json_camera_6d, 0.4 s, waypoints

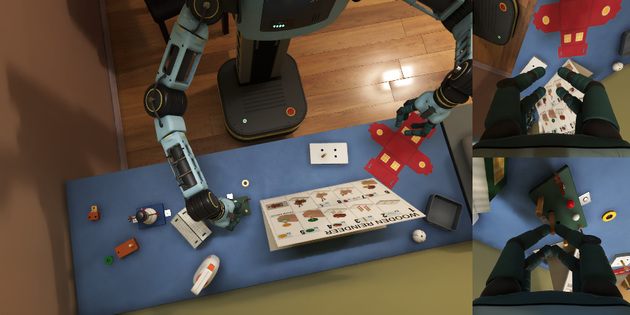R -10 187 1047, 35 28 89, 33 -93 17, 3, tips 19 -7 131, 19 12 131, -19 6 130, -19 -6 130. L 489 -95 936, -19 37 91, 68 72 -16, 17, tips 18 17 131, 19 -16 131, -19 -17 131, -19 16 131. Base. Camera 1869, 0 -18 -98
{"right": {"position": [-0.010, 0.187, 1.047], "rotation": [-0.878, -0.233, 0.418, 0.327, -0.930, 0.167], "gripper": 0.003, "thumb": [0.019, -0.007, 0.131], "index": [0.019, 0.012, 0.131], "middle": [-0.019, 0.006, 0.130], "ring": [-0.019, -0.006, 0.130]}, "left": {"position": [0.489, -0.095, 0.936], "rotation": [0.712, -0.586, 0.387, 0.677, 0.719, -0.155], "gripper": 0.017, "thumb": [0.018, 0.017, 0.131], "index": [0.019, -0.016, 0.131], "middle": [-0.019, -0.017, 0.131], "ring": [-0.019, 0.016, 0.131]}, "base": [0.000, 0.000, 0.000]}

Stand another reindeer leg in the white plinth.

{"right": {"position": [0.007, 0.160, 0.995], "rotation": [-0.870, -0.255, 0.423, 0.351, -0.921, 0.166], "gripper": 0.000, "thumb": [0.019, 0.003, 0.127], "index": [0.019, -0.004, 0.125], "middle": [-0.019, -0.004, 0.125], "ring": [-0.019, 0.004, 0.125]}, "left": {"position": [0.489, -0.095, 0.936], "rotation": [0.712, -0.586, 0.387, 0.677, 0.719, -0.156], "gripper": 0.017, "thumb": [0.018, 0.017, 0.131], "index": [0.019, -0.016, 0.131], "middle": [-0.019, -0.017, 0.131], "ring": [-0.019, 0.017, 0.131]}, "base": [0.000, 0.000, 0.000]}
